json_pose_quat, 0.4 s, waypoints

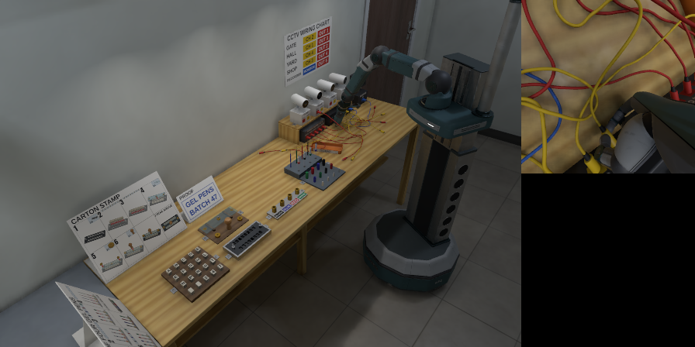R 201 -614 17, -36 -68 -63, 66 29 -69, 0, tips 19 35 106, 19 56 108, 7 45 63. Base. Camera 1374 1298 1243, -25 -77 -59, -93 35 -6
{"arm": {"position": [0.201, -0.614, 0.017], "rotation": [0.005, -0.416, -0.802, 0.428], "gripper": 0.000, "thumb": [0.019, 0.035, 0.106], "index": [0.019, 0.056, 0.108], "middle": [0.007, 0.045, 0.063]}, "base": [0.000, 0.000, 0.000]}

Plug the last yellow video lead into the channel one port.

{"arm": {"position": [0.203, -0.614, 0.023], "rotation": [0.003, -0.413, -0.804, 0.428], "thumb": [0.020, 0.044, 0.102], "index": [0.020, 0.047, 0.103]}}
